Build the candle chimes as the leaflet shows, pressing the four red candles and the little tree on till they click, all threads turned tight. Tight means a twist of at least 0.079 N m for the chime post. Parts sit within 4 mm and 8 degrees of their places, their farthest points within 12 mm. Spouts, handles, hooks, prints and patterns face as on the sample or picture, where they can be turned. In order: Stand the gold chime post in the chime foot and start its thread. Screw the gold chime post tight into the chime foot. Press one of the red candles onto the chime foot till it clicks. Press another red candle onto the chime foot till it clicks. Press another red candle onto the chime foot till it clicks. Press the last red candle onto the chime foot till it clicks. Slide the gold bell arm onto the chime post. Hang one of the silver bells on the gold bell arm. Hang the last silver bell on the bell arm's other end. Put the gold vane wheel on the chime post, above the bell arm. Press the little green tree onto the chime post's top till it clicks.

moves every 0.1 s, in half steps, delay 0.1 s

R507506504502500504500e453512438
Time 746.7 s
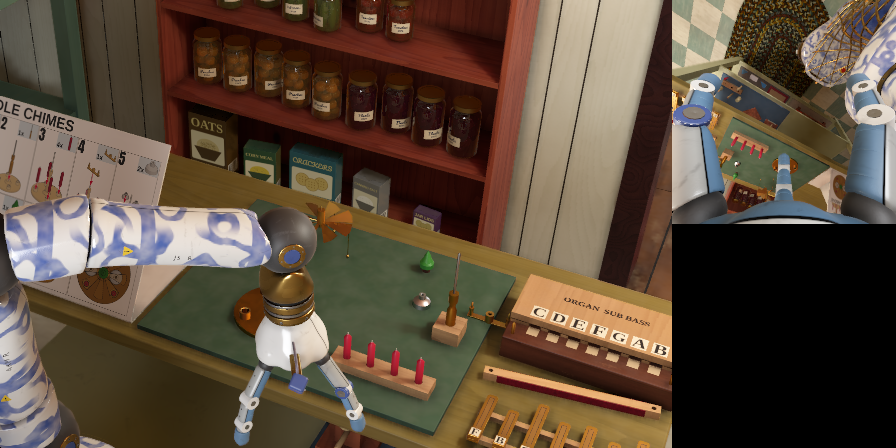C536 R498741480507600496408508539142t500418647i571541647m429541647e426671464

B503498502
B511492506
B521484512
B531477518
B539472523
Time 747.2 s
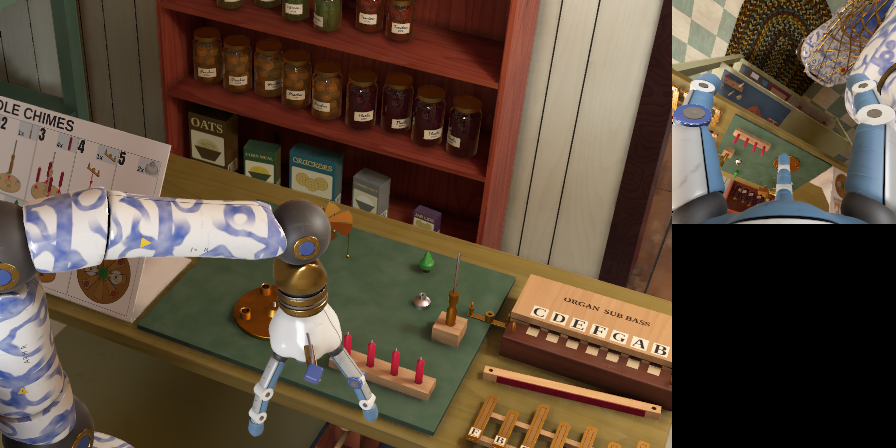C536 R506741488507600496407508536142t500418647i571541647m429541647e434670470

B545469526
B551465531
B557465541
B546467529
R503504495500500500500 B537473522
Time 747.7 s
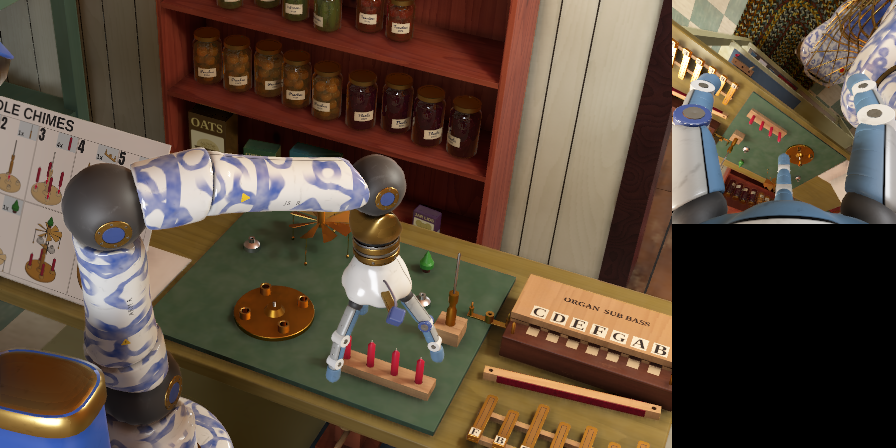C536 R529741514506600497404506526142t500418647i571541647m429541647e455671482

R491502508 B529474515
B520481511
R480500513 B510492506
R484500505
R492500499
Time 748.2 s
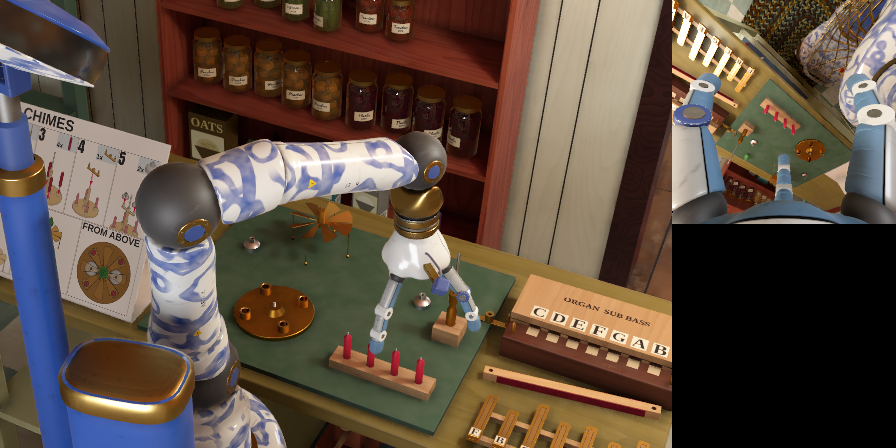C536 R537741525506600496403507523142t500418647i571541647m429541647e463672487

hold
hold
hold
R501502502t500501500
R505502514t500506500i495497500m505497500
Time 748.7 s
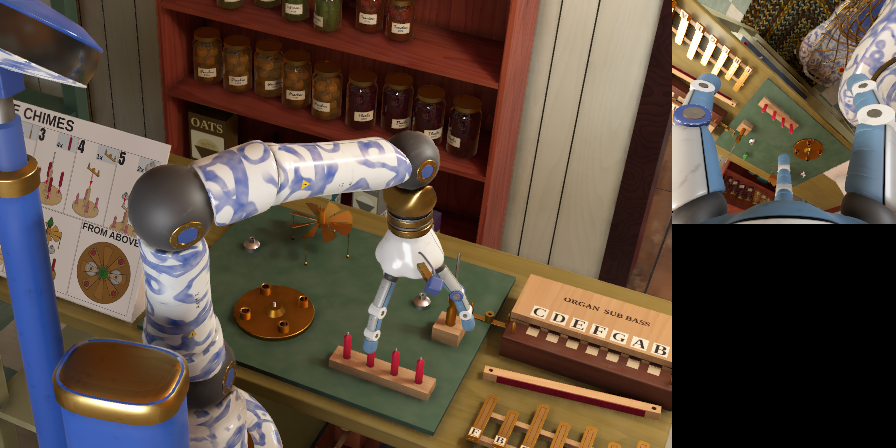C536 R536741525506600496403507523142t500418647i571541647m429541647e463672487

R512502531501502502500t500512500i490494500m510494500
R521506557t500511500i490494500m510494500
R531512580501504502500t500509500i491495500m509495500
R536518593501504502500t500506500i491495500m509495500
R540520598502504503500t500505500i491495500m509495500
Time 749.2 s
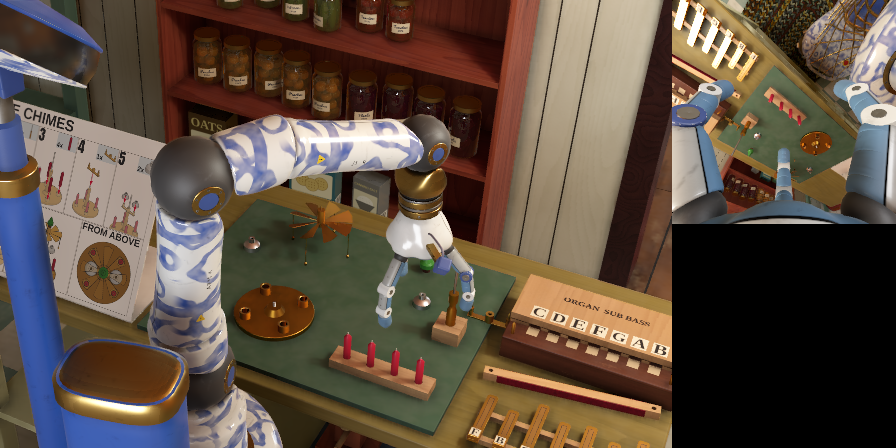C536 R542743542505600497403505525116t500433647i557533647m443533647e469670505

R540520598502504503500t500505500i491495500m509495500
R541522600502504503500t500507500i491495500m509495500
R541524600504504502500t500508500i491495500m509495500
R543524598504504502500t500508500i490494500m510494500
R541526597504506502500t500508500i490494500m510494500
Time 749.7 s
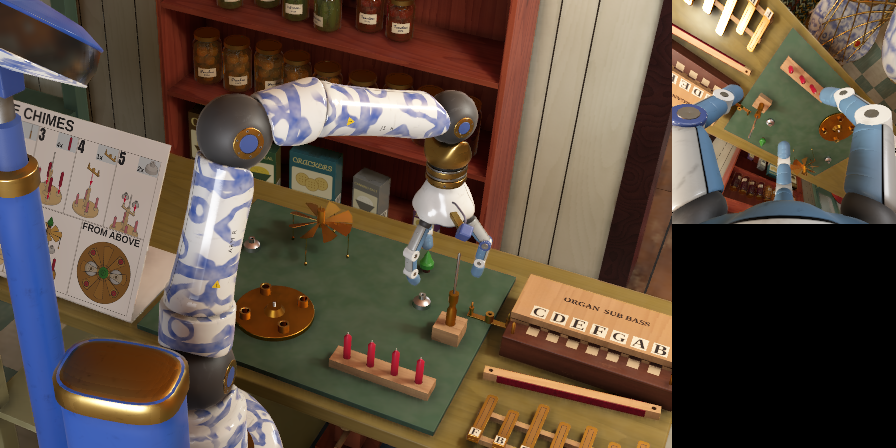C536 R553748568502600497404502529088t500444647i543525647m457525647e479676536

R540528595504506502500t500508500i490494500m510494500
R539530591504504502500t500508500i489494500m511494500
R538532582504504502500t500509500i489494500m511494500
R528530559t500512500i489494500m511494500
R520526535503502500500t500512500i489493500m511493500
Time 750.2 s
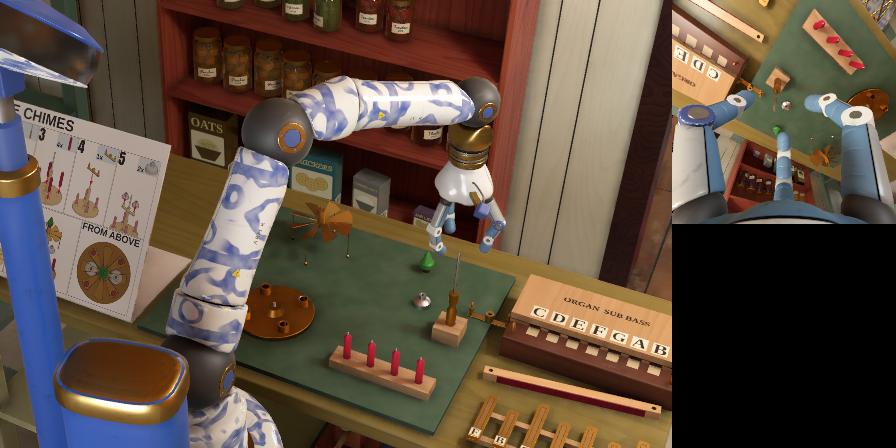C536 R562755591499600499406500533055t500458647i527516647m472516647e491688553

R511516514t500513499i495497499m505497499
Rt500513499i495497499m505497499
Rt500507499i498499499m502499499
Rt500506497i487493495m513493495
Rt500501500i499499500m501499500
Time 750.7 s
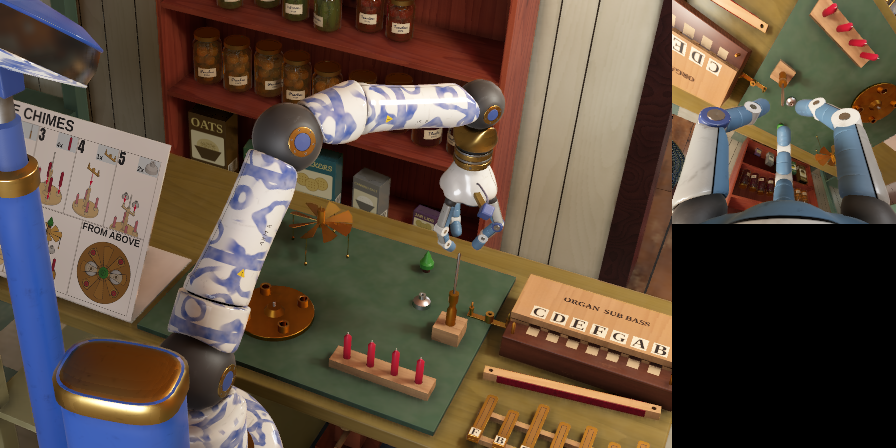C536 R564757593499600499406500533030t500474645i518510645m482510645e492690555

Rt500502501m499501501
hold
R502504496t500503501
Rt500508497i489494495m511494495
Rt500518491i476487486m523486486
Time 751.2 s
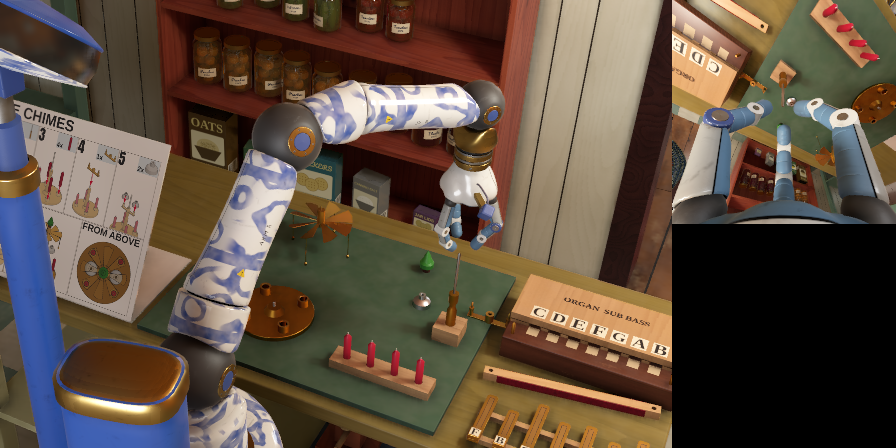C536 R564757592499600500406500533025t500478646i517510645m483510646e492690555

Rt500500501i502502501m498501501
hold
R500506500t500490505
R500512500
R501524502i502501501
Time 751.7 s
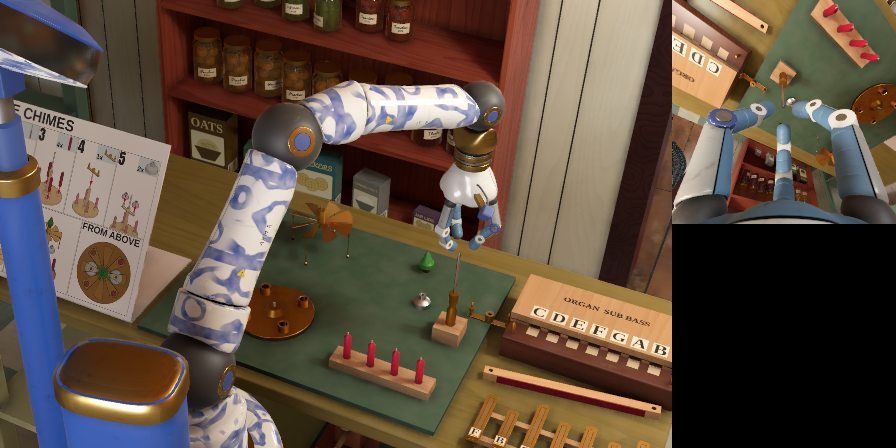C536 R564758592499600499406500533027t500478647i518511646m482510646e492690555

R501538502
R501552502e498508514
R500566500e498512517
R500576500
R502578499
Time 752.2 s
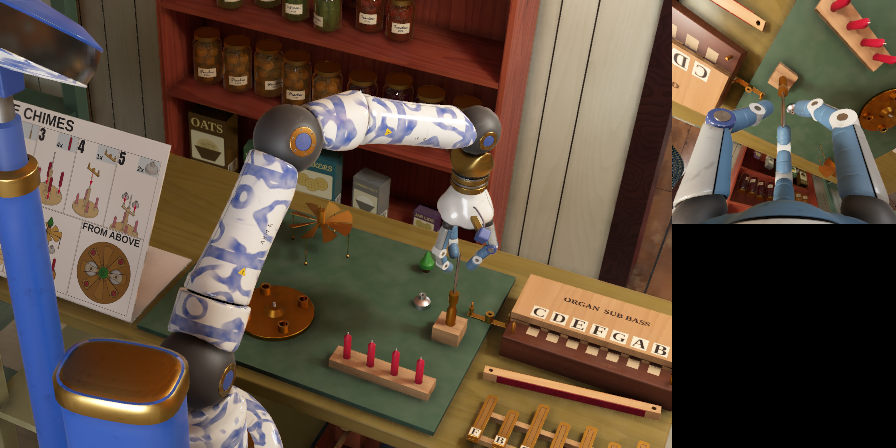C536 R564772593499600499406500533028t500478647i519511647m481511646e493693559

R502570499499500498500
R500558500
R500544500
R502530499
R502518499
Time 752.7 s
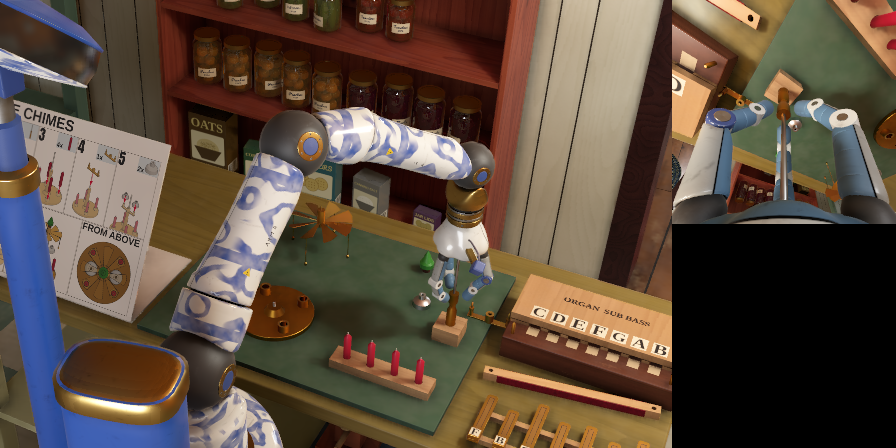C536 R564786593500600499406500533028t500478647i519511647m481511646e495697562

hold
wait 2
Rt500505500i496497500m504498500
hold
Rt500505500i495497500m504498500
Rt500505500i495497500m504498500
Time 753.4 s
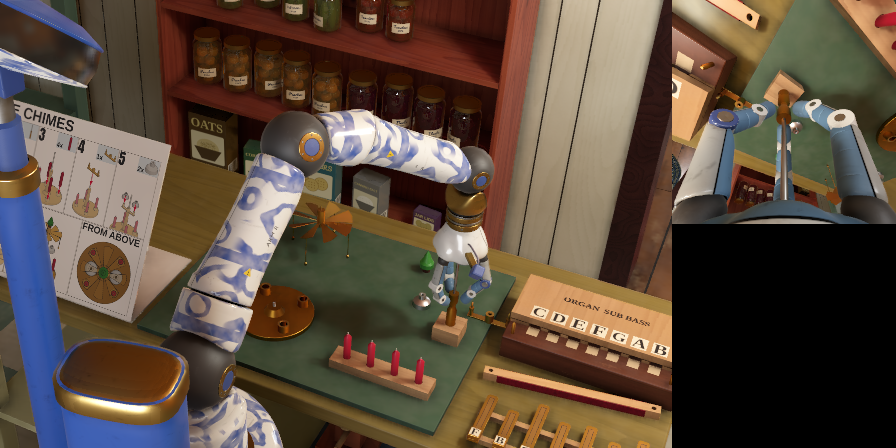C536 R564787593500600499406500533021t500482647i516509647m484509647e495697562

Rt500505500i496498500m504498500
Rt500504498i494497497m505497498
Rt500510494i487492491m512493492
Rt500513492i482489488m516490489
Rt500513493m516491490
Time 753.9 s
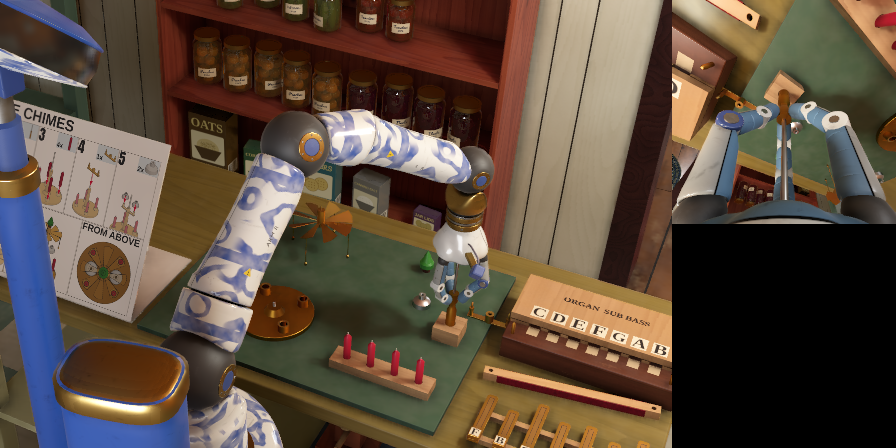C536 R564787593500600499406500533013t500486646i512507646m488507646e495697562

hold
Rm516491490
Rt500513493
hold
R500494497500496500500
R500480497500492500500
R502458499500484500500
R502434499500474500500
R486428501500468500500t500514492i482489488m517490489e479468476
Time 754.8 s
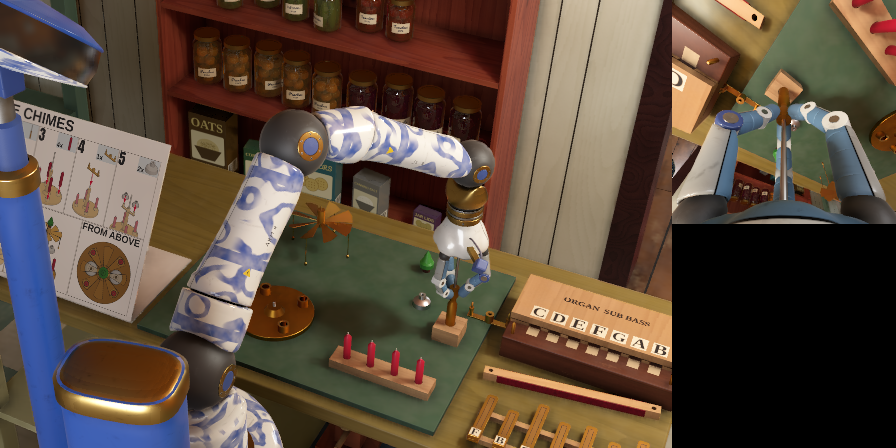C536 R564780593500600499403501524012t500486646i512507646m488507645e494694559

R457442503501466502500t500516491i480487486m520489487e462462474
R430464508500466500500t500518490i478486484m522488485
R416482509500466500500i477485483m523487484
R411492512500464500500
R409498512498464501500t500519489
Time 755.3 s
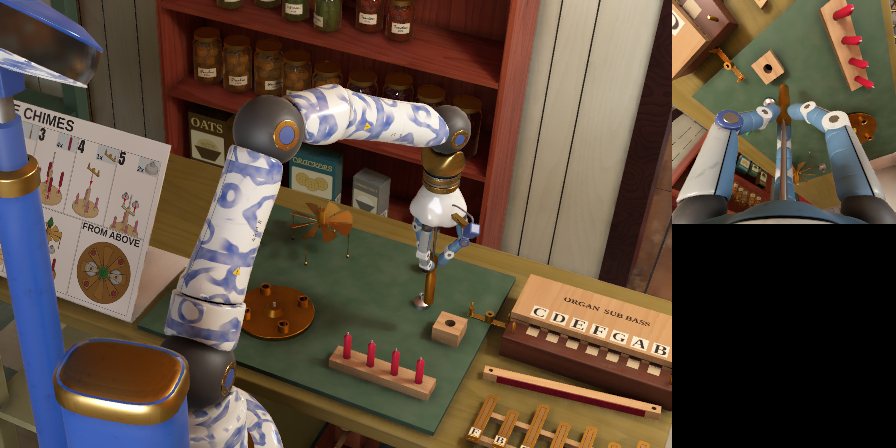C536 R549769595501600499400501493011t500486645i512506646m489507645e482684551

R409502512498464501500
R411502512501466502500
R411502512501466502500
R409504512498464501500
R409506512498464501500
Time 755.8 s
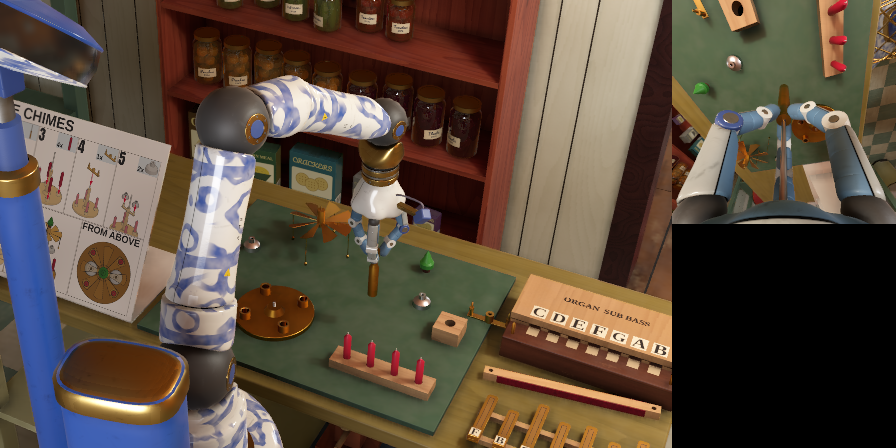C536 R524769599501600500408501461011t500486645i512506646m489507645e472677542

R410506514500466503500e468486474
R411508512501466502500
R409510512500466500500
R412514510498466501500
R417518510500466503500
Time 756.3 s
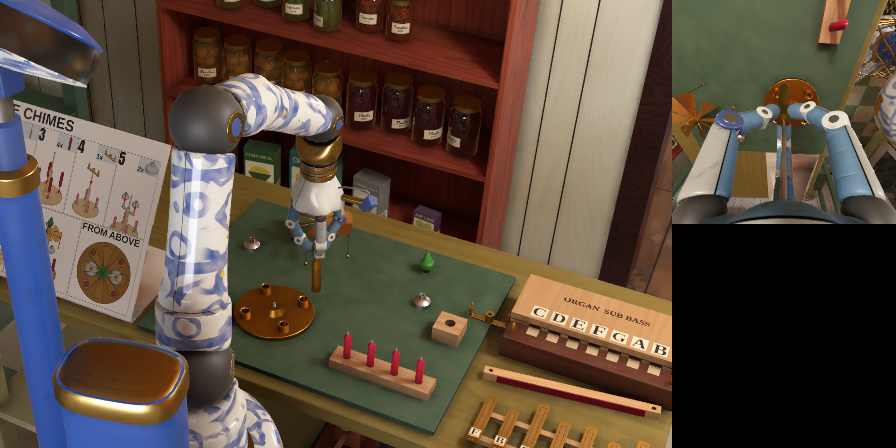C536 R500771603501600499425501434011t500486645i512506646m489507645e465675538

R434522510501472502500
R458524504501480502500
R480520500500488500500
R494510499
hold
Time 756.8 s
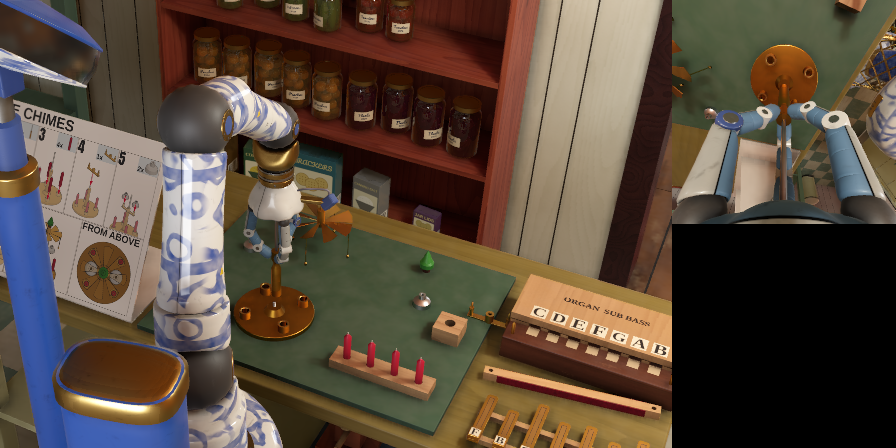C536 R487776605501600499439500421011t500486645i512506646m489507645e463675538

hold
R502502499
R502504499501500502500
R500508497
R500510497
R500512500
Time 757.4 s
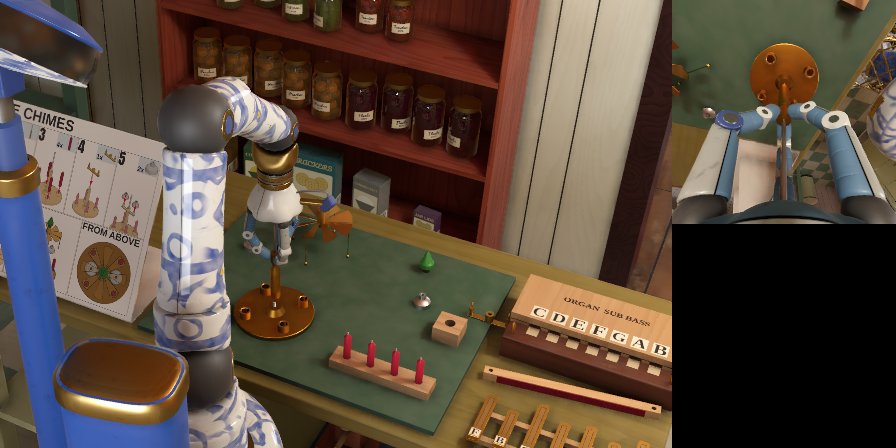C536 R487777604500600500439500421011t500486645i512506646m489507645e464675538

R500512500
R502512499
R500512497
R500512497
R502512499501500502500
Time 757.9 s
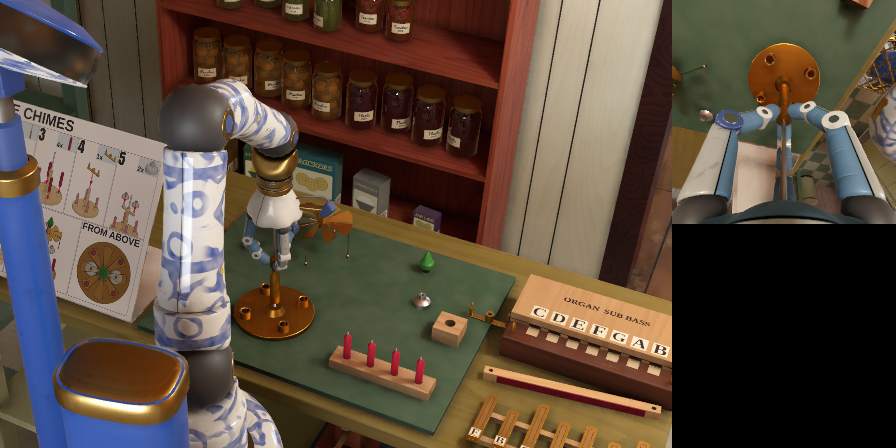C536 R487780605500600500439500421011t500486645i512506646m489507645e463676540

R502512499
R502510499
hold
R502500499i476487483
hold
hold
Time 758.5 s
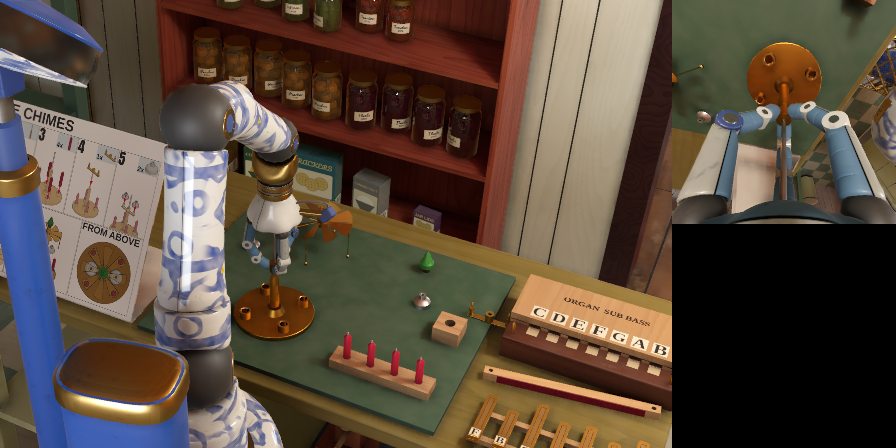C536 R487782605500600500439500421011t500486645i512507646m488507645e464676540

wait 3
R502502499500522500500
R502502499500550500500
R502502499500576500500
R502502499500596500500
R502502499500606500500
